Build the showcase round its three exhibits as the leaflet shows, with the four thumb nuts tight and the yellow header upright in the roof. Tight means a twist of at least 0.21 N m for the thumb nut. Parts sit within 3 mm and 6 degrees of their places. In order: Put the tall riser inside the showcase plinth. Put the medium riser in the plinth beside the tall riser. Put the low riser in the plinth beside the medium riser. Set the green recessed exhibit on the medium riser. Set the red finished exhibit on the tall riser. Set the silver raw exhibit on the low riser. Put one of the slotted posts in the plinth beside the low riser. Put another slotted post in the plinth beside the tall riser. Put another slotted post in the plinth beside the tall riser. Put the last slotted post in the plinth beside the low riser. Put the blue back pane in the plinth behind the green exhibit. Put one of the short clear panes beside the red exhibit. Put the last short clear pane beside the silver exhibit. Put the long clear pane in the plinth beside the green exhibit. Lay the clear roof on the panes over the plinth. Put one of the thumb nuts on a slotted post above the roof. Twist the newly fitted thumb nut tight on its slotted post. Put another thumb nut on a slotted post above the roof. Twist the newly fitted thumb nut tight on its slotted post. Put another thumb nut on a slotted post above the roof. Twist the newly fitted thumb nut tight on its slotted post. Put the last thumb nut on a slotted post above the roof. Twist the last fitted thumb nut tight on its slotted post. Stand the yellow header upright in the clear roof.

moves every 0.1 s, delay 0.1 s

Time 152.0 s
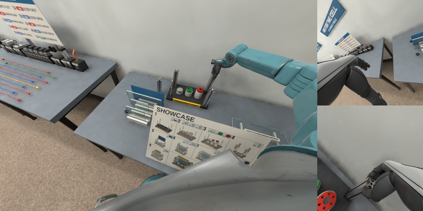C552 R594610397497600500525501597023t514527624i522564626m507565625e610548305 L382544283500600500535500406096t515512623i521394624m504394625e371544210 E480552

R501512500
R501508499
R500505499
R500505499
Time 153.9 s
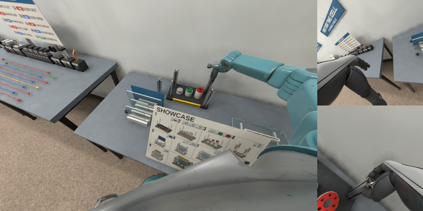C552 R594616398497600501534500594023t514527624i522564626m507565625e608551306 L382544283500600500535500406096t515512623i521394624m504394625e371544210 E480552

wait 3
Rt502519495i500489497m499491497
Rt500499500i500499500m500499500
Ri500501500m500501500
Rt500499500i499502500m500502500
Rt500499500i499502500m500502500
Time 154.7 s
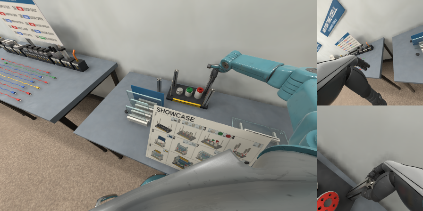C552 R594616398497600501534500594026t514524624i523566627m506566626e608551306 L382544283500600500535500406096t515512623i521394624m504394625e371544210 E480552

R500501500t500498500i499502500m500502500
Rt500493500i500509499m500508500
Rt500490500i501512499m500512500
Rt501493500i501509499m500509500
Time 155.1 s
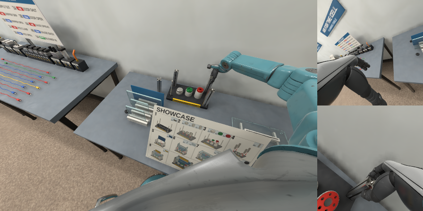C552 R594616397497600501534500594033t514522624i522569626m506570626e608551306 L382544283500600500535500406096t515512623i521394624m504394625e371544210 E480552

hold
Ri501501500
hold
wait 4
R500494500
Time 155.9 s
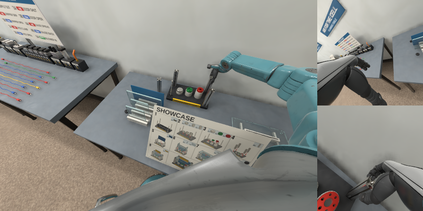C552 R594616397497600501534500594049t515515624i524579626m506579626e608551306 L382544283500600500535500406096t515512623i521394624m504394625e371544210 E480552

R500483500
R496472500
R490465500
R477470500500498499500
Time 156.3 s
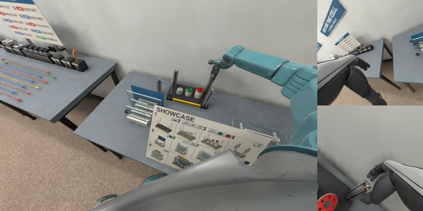C552 R593608397497600501534500594049t515515624i524579626m506579626e609549305 L382544283500600500535500406096t515512623i521394624m504394625e371544210 E480552

R463483500500495499500e493493507
R453495499499492499500
R449499499499492500500
R447500499500492500500
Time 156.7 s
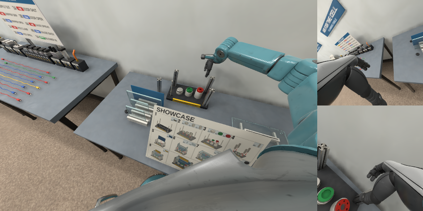C552 R577601397498600500526500597049t515515624i524579626m506579626e607546308 L382544283500600500535500406096t515512623i521394624m504394625e371544210 E480552

R446500500500493500500
R446501500500493499500
R446501500500493500500
R447501499500492500500e473501515
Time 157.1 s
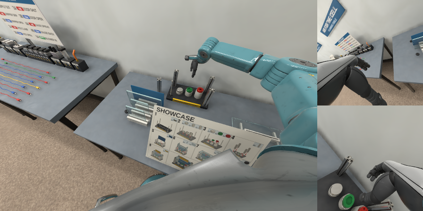C552 R554602397499600500516500599049t515515624i524579626m506579626e598548314 L382544283500600500535500406096t515512623i521394624m504394625e371544210 E480552

R447500499500492500500e471500514
R447500499500493500500e468501514
R447501499500493500500e466502513
R447501500500493499500
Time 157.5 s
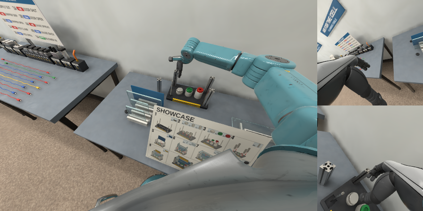C552 R532602396499600500505500600049t515515624i524579626m506579626e586549320 L382544283500600500535500406096t515512623i521394624m504394625e371544210 E480552

R447500500500493499500
R450500499501493500500
R457501499501493500500
R468505499500495500500
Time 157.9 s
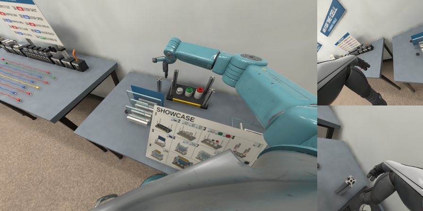C552 R511602396500600500495500600049t515515624i524579626m506579626e570550324 L382544283500600500535500406096t515512623i521394624m504394625e371544210 E480552

R479511500500497500500
R489512500
R496507500
hold
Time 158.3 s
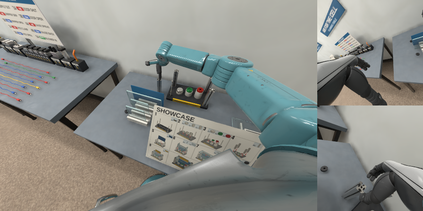C552 R503606396500600500491500600049t515515624i524579626m506579626e561552324 L382544283500600500535500406096t515512623i521394624m504394625e371544210 E480552

hold
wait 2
R500509501500501500500
R500518503500502500500
R500524502
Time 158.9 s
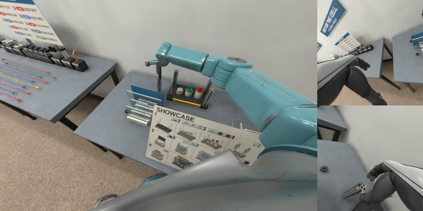C552 R503608396500600500492500600049t515515624i524579626m506579626e560554324 L382544283500600500535500406096t515512623i521394624m504394625e371544210 E480552

R500525501e494508498
R500522500
R500516500
R500510500
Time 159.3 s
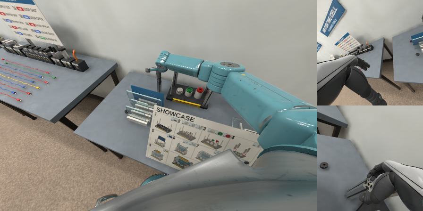C552 R503617397500600500493500600049t515515624i524579626m506579626e558556323 L382544283500600500535500406096t515512623i521394624m504394625e371544210 E480552

hold
hold
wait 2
Rt500505500i500494500m500494500
hold
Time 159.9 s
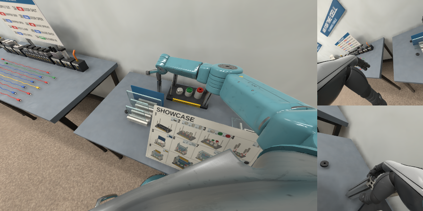C552 R503619397500600500493500600049t515515624i524579626m506579626e557558323 L382544283500600500535500406096t515512623i521394624m504394625e371544210 E480552

Rt500505500i500494500m500494500
Rt500505500i500494500m500494500
Rt500504500i500494500m500494500
Rt500504500i500494500m500494500
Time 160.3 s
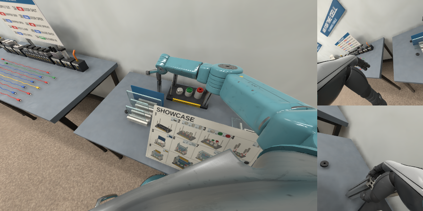C552 R503619397500600500493500600036t515520625i524571626m506572626e557558323 L382544283500600500535500406096t515512623i521394624m504394625e371544210 E480552

Rt500505500i500494500m500494500
Rt500505500i500494500m500494500
Rt500501499i500498499m500498499
Rt501514497i499493498m500494497
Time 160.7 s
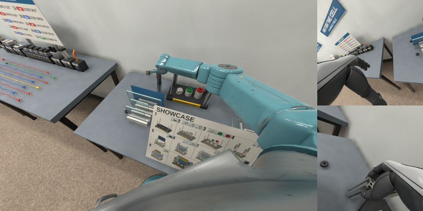C552 R503619397500600500493500600027t515524625i524565626m506565626e557558323 L382544283500600500535500406096t515512623i521394624m504394625e371544210 E480552

Rt502528491i498488496m499488494
Rt504537485i497483493m499484492
Rt503535486
Rt504535486i497481493m499482492
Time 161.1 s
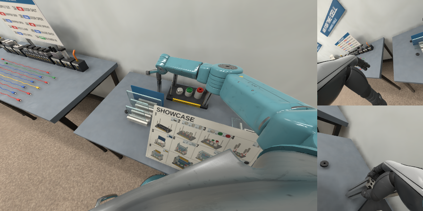C552 R503620397500600500493500600023t515526624i524564625m506564625e557558323 L382544283500600500535500406096t515512623i521394624m504394625e371544210 E480552

hold
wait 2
R500489500
R500477500
R501464501
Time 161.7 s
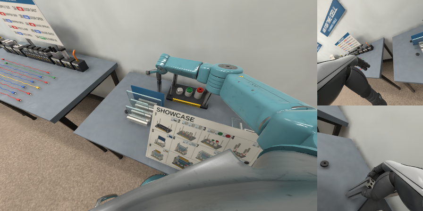C552 R503618397500600500493500600023t516526624i524564625m506564625e558557323 L382544283500600500535500406096t515512623i521394624m504394625e371544210 E480552

R502458500
R503451498
R506450496500501500500e513475504
R511451495500503500500
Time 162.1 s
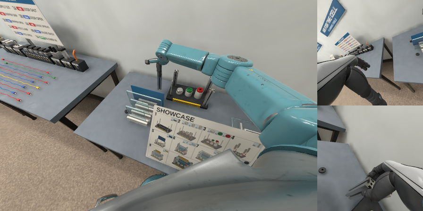C552 R503602396500600500493500600023t516526624i524564625m506564625e562550324 L382544283500600500534500406096t515512623i521394624m504394625e371544210 E480552

R516454493499507500500
R520460490499512500500
R523465489499515500500
R526469488499517500500
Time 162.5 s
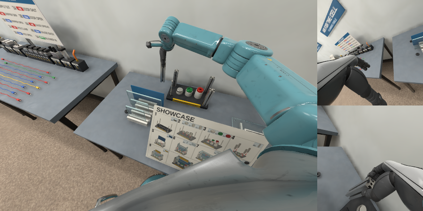C552 R509582393500600500503500600023t516526624i524564625m506564625e568541325 L382544283500600500535500406096t515512623i521394624m504394625e371544210 E480552

R528472487499518500500
R525480488499515499500
R519491491499511499500e511493497
R512504494500506500500
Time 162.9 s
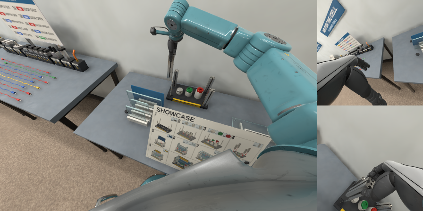C552 R520571388500600499526501597023t516526624i524564625m506564625e574536324 L382544283500600500534500406096t515512623i521394624m504394625e371544210 E480552

R507514496
R504512498
R501504500
hold
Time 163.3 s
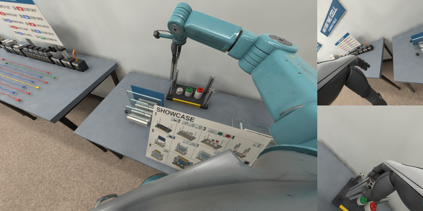C552 R524575387500600499531501595023t516526624i524564625m506564625e578537323 L382544283500600500534500406096t515512623i521394624m504394625e371544210 E480552

Rt503535485
hold
hold
R500502500499500500500
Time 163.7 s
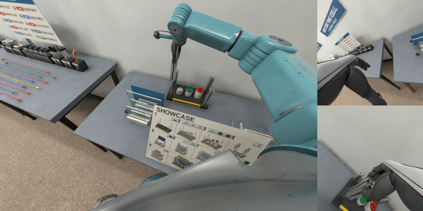C552 R524575387500600499531501595023t515526624i524564625m506564625e578538323 L382544283500600500535500406096t515512623i521394624m504394625e371544210 E480552

R500504500
R500504500
R500504500
R500504500
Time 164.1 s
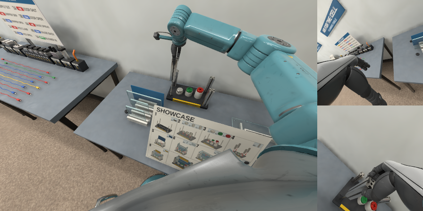C552 R524576387500600498531502595023t515526624i524564625m506564625e577538323 L382544283500600500535500406096t515512623i521394624m504394625e371544210 E480552

R500505500
hold
hold
hold
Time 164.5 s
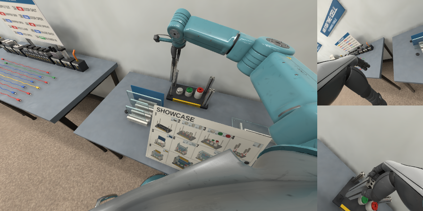C552 R524578387500600499531502595023t515526624i524564625m506564625e578539323 L382544283500600500535500406096t515512623i521394624m504394625e371544210 E480552

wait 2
R500507500
R500515500
R500524499
R500529500
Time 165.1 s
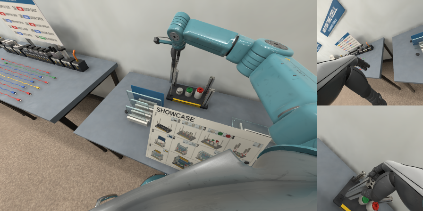C552 R524581387500600498531502595023t515526624i524564625m506564625e578541323 L382544283500600500535500406096t515512623i521394624m504394625e371544210 E480552

R500533500
R500534500e500512499
R500535500e499512499
R500535500e499514498
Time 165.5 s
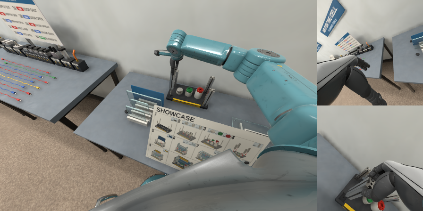C552 R524595387500600498531502595023t515526624i524564625m506564625e578546323 L382544283500600500535500406096t515512623i521394624m504394625e371544210 E480552

R500533500e498514498
R500530499
R500523499
R500517500
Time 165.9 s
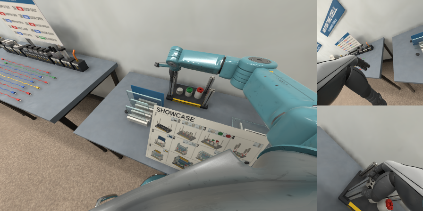C552 R524609387500600498531502595023t515526624i524564625m506564625e577552322 L382544283500600500535500406096t515512623i521394624m504394625e371544210 E480552

R500511500
R500508500
R500506500
R500505500
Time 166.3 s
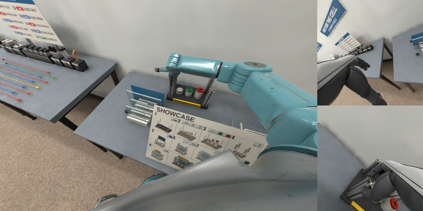C552 R524615387500600499531502595023t515526624i524564625m506564625e576555321 L382544283500600500535500406096t515512623i521394624m504394625e371544210 E480552

hold
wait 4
R500501500t501518495i499490498m500491497
Rt499500500i500499500m500499500
Rt500499500i500501500m500501500
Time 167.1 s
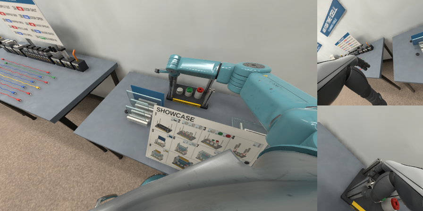C552 R524616387500600499531501595024t515526624i524564626m506565626e576555321 L382544283500600500535500406096t515512623i521394624m504394625e371544210 E480552

Rt500499500i500502500m500502500
Rt500499500i500502500m500502500
Rt500498500i500503500m500502500
Rt500493500i500508500m500508500
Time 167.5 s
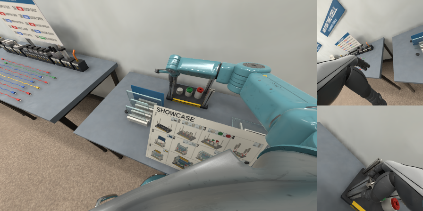C552 R524616387500600498531502595029t515523624i524567626m506567626e576556321 L382544283500600500535500406096t515512623i521394624m504394625e371544210 E480552

Rt500491500i500511500m500511500
Rt500493500
Rt500497500
hold
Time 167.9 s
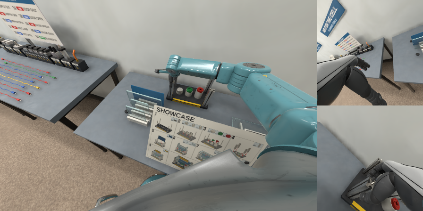C552 R524616387500600498531502595047t515515624i524578626m506578626e576556321 L382544283500600500535500406096t515512623i521394624m504394625e371544210 E480552

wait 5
R500494500
R500482500
R495471498
R486466495
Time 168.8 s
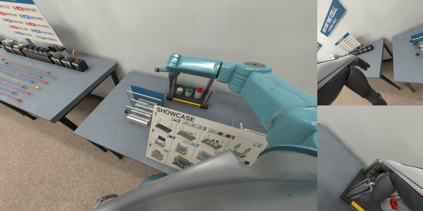C552 R524613387500600499531502595048t515515624i524578626m506578626e576554322 L382544283500600500535500406096t515512623i521394624m504394625e371544210 E480552

R473473490501501500500e484488506
R459489484502501499500e472495506
R450501481503501498500e462502505
R448506480503502499500e457506503
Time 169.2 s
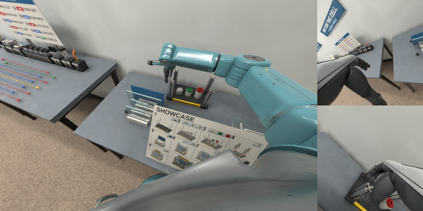C552 R511603382500600501532499595048t515515624i524578626m506578626e566551324 L382544283500600500535500406096t515512623i521394624m504394625e371544210 E480552

R450506481503502499500e457506500
R453506482502501499500e457505498
R460505484502501499500e463504496
R469504488e471503495
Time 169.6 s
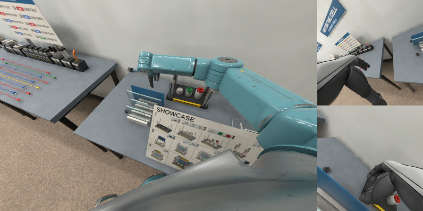C552 R493605375502600504534496594048t515515624i524578626m506578626e552553324 L382544283500600500535500406096t515512623i521394624m504394625e371544210 E480552

R480503492
hold
hold
hold
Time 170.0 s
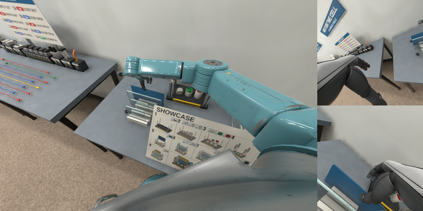C552 R484606371502600505535494594048t515515624i524578626m506578626e544554322 L382544283500600500535500406096t515512623i521394624m504394625e371544210 E480552

hold
hold
R499507502t500507500i500494500m500493500
R499515503t500513500i500488500m500488500
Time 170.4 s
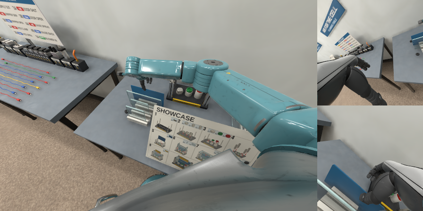C552 R484607371502600505534494594048t515515624i524578626m506578626e544554322 L382544283500600500535500406096t515512623i521394624m504394625e371544210 E480552

R499521502t501506499i500497499m500497499
R499521501t501517496i499492498m500492497
R500518501t500502500i500496500m500496500
R500513500i500497501m500496501
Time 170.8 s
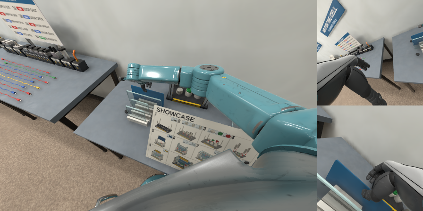C552 R483616372502600505534494594021t516531623i523567625m506567624e542558321 L382544283500600500535500406096t515512623i521394624m504394625e371544210 E480552

R500508500t500497501i500501500m500501500
Rt501514496i499493498m500493497
Rt500500501i500499500m500499500
Rt500503500i500497500m500498500
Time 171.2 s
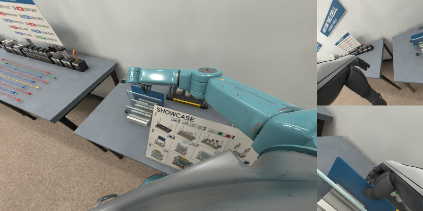C552 R483618372502600505534494594015t516534622i523564624m506563624e542559320 L382544283500600500535500406096t515512623i521394624m504394625e371544210 E480552

Rt499493502i501502501m500503502
Rt500496501
hold
Ri500501500
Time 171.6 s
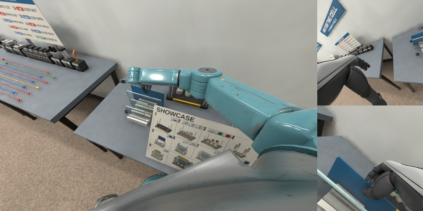C552 R483618372502600505534494594022t515528624i524565625m506565625e542559320 L382544283500600500535500406096t515512623i521394624m504394625e371544210 E480552

hold
Rt500506500i500495500m500495500
Ri500495500
Rt500506500i500495500m500494500
Rt500505500i500495500m500494500
Rt500505500i500495500m500494500
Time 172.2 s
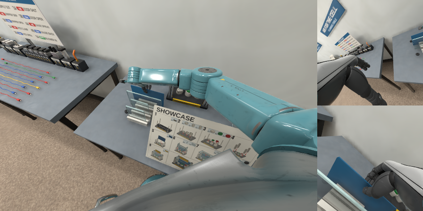C552 R483618372502600505534494594012t515533625i524561625m506561626e542559320 L382544283500600500535500406096t515512623i521394624m504394625e371544210 E480552

Rt500505500i500495500m500494500
Rt500505500i500494500m500494500
Rt500501500i500494500m500499500
Rt500505498i499498499m500497498
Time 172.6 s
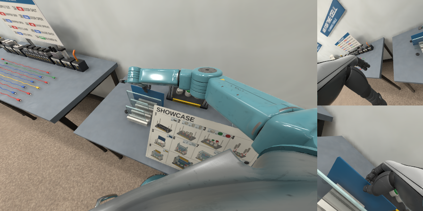C552 R483618372502600505534494594002t515537625i524555626m507555626e542559320 L382544283500600500535500406096t515512623i521394624m504394625e371544210 E480552

Rt501512496i498497498m499495497
Rt502519493i498495497m499492496
Rt502519493i498493497m499491496
Ri498492497
